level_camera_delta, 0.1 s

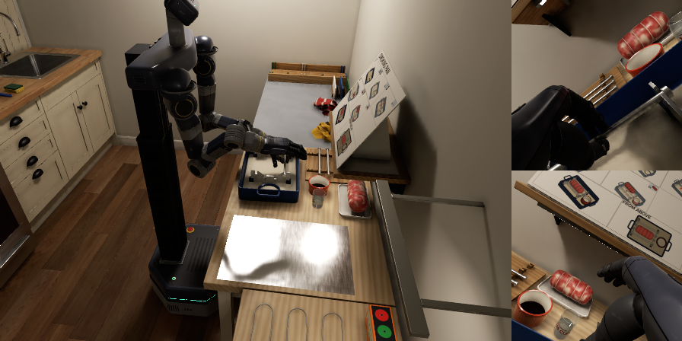R 132 739 1131, 49 85 17, 87 -49 -5, 96, tips 15 -12 123, 21 106 124, 4 106 125, -13 107 122, -28 104 102. L 141 901 1367, 43 90 -3, -90 42 13, 5, tips 15 -35 124, 24 -56 125, 5 -54 125, -10 -43 56, -22 -42 51. Base. Camera 961, 1 57 82, 100 -1 0

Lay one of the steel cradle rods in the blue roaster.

R500500500500500500500t500500500 L500504500500500500500t500501500i500499500m500499500r500500500l500500500 B500500500
